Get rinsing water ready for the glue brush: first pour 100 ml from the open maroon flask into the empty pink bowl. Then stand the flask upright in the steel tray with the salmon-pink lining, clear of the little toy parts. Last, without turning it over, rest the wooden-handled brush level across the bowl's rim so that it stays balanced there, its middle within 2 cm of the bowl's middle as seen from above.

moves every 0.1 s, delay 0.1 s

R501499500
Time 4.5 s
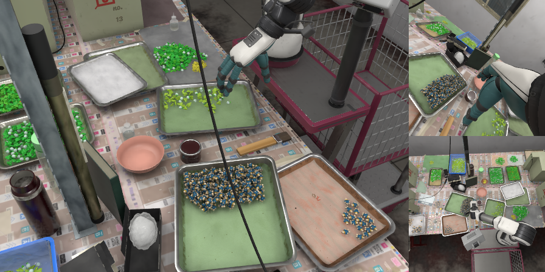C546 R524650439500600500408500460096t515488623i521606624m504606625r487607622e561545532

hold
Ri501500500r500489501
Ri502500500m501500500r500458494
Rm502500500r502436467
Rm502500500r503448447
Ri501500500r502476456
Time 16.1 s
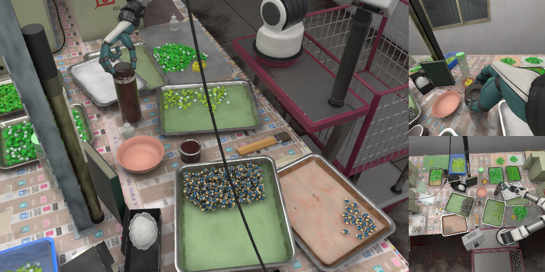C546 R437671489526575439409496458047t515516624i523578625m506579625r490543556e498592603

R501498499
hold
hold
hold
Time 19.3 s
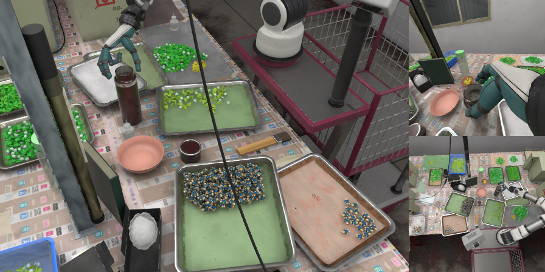C546 R437674489525576440409496458074t515502624i523591625m506592626r490540566e497592601

R491496523499500499500t500493500i500507500m500506500
R488500528497499498500t500495500
R487514524492498495500t500495500i500505500m500506500
R488528516488497492500t500495500i500505500m500506500
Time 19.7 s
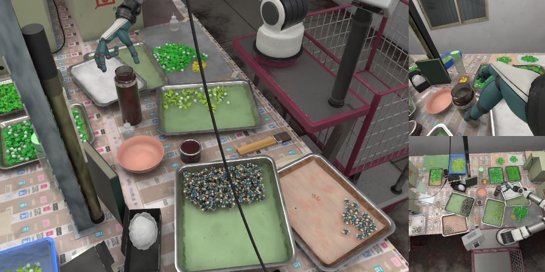C546 R432674499527573438410497457088t515495624i523599625m506598626r490540566e499599610

R491533509488496492500
R494528504490497493500t500497499i500502499m500503499
R496521501492498495500i500501500
R498514500494498497500t500499500m500501500
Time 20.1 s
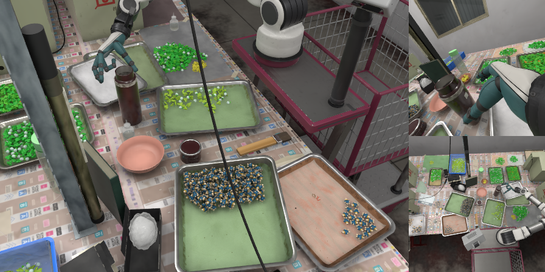C546 R429687502538558428412500453096t515490624i524603625m506603625r490540566e495631621

R500506500
hold
R501498500
hold
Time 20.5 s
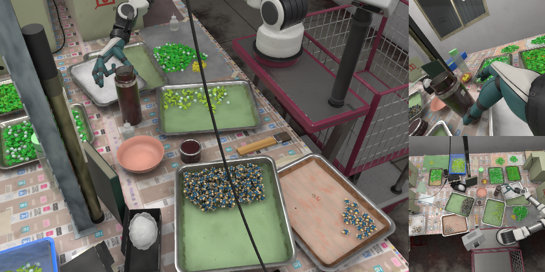C546 R428690502540555427412500452096t515489624i524604625m506604625r490540566e494640622

hold
hold
hold
Ri499500500r500499505
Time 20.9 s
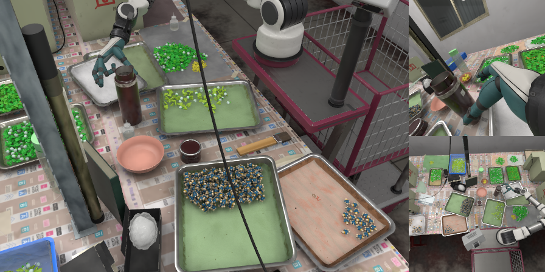C546 R428690502540555427412500452096t515490624i524604625m506604625r490540566e494640622

Rt500499500i498501500m499501500r499502527
Rt500498500m498502500r498529551
Ri498501500r498557550
Rr499558529
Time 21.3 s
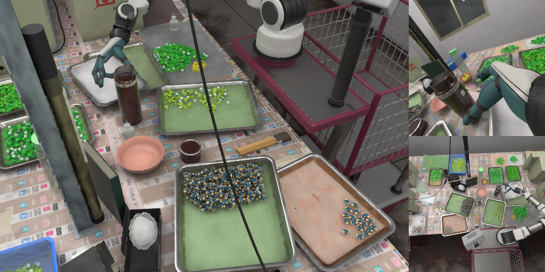C546 R428690502540555427412500452096t515489623i522604625m505605626r489551607e494640622

Rr500535507
Rr500517498
Rr499510498
hold
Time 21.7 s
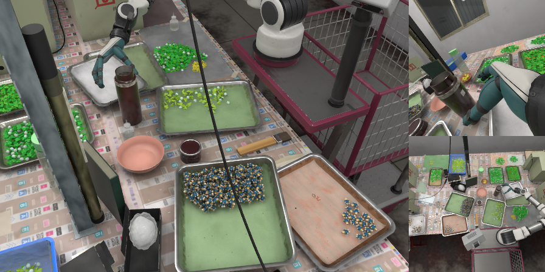C546 R428690502540555427412500452096t515488623i521606624m504606626r488602623e494640622

hold
hold
hold
hold
